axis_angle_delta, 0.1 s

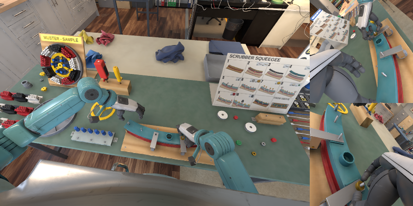R 330 -92 61, 2 2 -100, 82 57 2, 15, tips 17 25 107, 17 67 108, 6 44 74. L 364 153 143, 0 0 -100, -34 94 0, 62, tips 15 -8 125, 23 -85 126, 7 -85 126. Base. Camera 101 10 652, 57 8 -82, 14 -99 0

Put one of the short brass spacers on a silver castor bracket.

right position: 0.0 -1.0 2.4; rotation: 0.40 -0.90 -0.16 0.2; gripper: 1.7; thumb: 0.0 0.0 0.0; index: 0.0 0.2 0.0; middle: 0.0 0.0 0.0
left position: 0.0 0.0 0.0; thumb: 0.0 0.0 0.0; index: 0.0 0.0 0.0; middle: 0.0 0.0 0.0
base: 0.0 0.0 0.0
